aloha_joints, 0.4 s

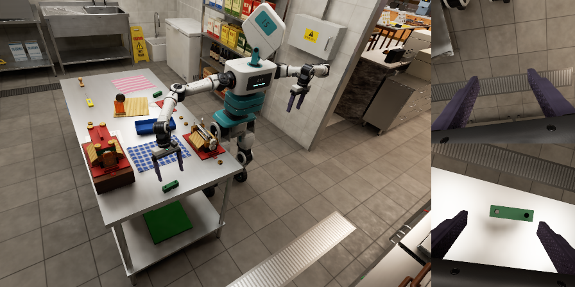R joints 55 90 -63 53 -72 71 -46, 375 -737 86, 30 4 -95, 11 -99 -1, 116. L joints 107 36 -81 112 111 -103 80, 372 125 266, 0 0 -100, -1 100 0, 80. Torso joints 395. Base. Camera 1159 -1080 1005, -61 47 -63, 54 83 10
[1.876, 0.631, -1.405, 1.948, 1.939, -1.790, 1.388, 0.63, 0.954, 1.564, -1.097, 0.920, -1.255, 1.239, -0.808, 0.90, 0.395, 0.000, 0.000, 0.000]

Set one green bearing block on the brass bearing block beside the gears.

[1.876, 0.629, -1.406, 1.946, 1.939, -1.791, 1.387, 0.63, 0.944, 1.494, -1.098, 0.768, -1.215, 1.214, -0.926, 0.90, 0.395, 0.000, 0.000, 0.000]
